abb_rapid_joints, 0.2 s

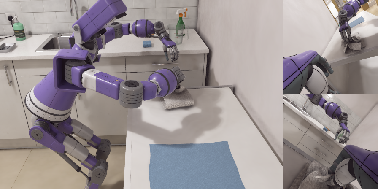R joints 116 42 -88 93 130 -43 -59, 537 -3 50, 6 38 -92, 4 92 38, 1, tips 8 37 125, 18 52 126, 2 54 127, -13 48 122. L joints 130 70 -95 83 -44 61 120, 560 300 104, 12 -23 -97, -45 85 -26, 45, tips 15 -17 124, 21 -77 125, 4 -77 125, -12 -77 121. Torso joints 333. Camera 376 -1399 712, 0 89 -45, 100 -2 -3
T_ROB_R: MoveAbsJ [115.6,41.8,-87.9,92.6,130.3,-43.0,-58.5], vmax, fine, tool0;
T_ROB_R: g_MoveTo 0.8;
T_ROB_R: Set_thumb [8.0,36.8,125.2];
T_ROB_R: Set_index [18.0,51.5,125.8];
T_ROB_R: Set_middle [2.4,53.7,126.9];
T_ROB_R: Set_ring [-12.5,48.1,121.9];
T_ROB_L: MoveAbsJ [130.3,70.0,-94.9,82.6,-44.4,61.1,119.7], vmax, fine, tool0;
T_ROB_L: g_MoveTo 45.3;
T_ROB_L: Set_thumb [15.3,-16.6,124.3];
T_ROB_L: Set_index [21.3,-76.8,125.0];
T_ROB_L: Set_middle [4.1,-76.9,125.2];
T_ROB_L: Set_ring [-12.4,-77.4,121.3];
Set_torso [332.9];

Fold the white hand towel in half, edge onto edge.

T_ROB_R: MoveAbsJ [122.0,43.2,-89.9,92.5,129.4,-49.2,-55.1], vmax, fine, tool0;
T_ROB_R: g_MoveTo 0.0;
T_ROB_R: Set_thumb [17.8,63.0,115.4];
T_ROB_R: Set_index [19.3,36.0,119.6];
T_ROB_R: Set_middle [4.3,43.6,122.1];
T_ROB_R: Set_ring [-12.3,47.1,121.5];
T_ROB_L: MoveAbsJ [130.2,69.9,-95.0,82.6,-44.3,61.0,119.6], vmax, fine, tool0;
T_ROB_L: g_MoveTo 45.4;
T_ROB_L: Set_thumb [15.4,-16.7,124.3];
T_ROB_L: Set_index [21.3,-76.9,125.0];
T_ROB_L: Set_middle [4.1,-77.3,124.9];
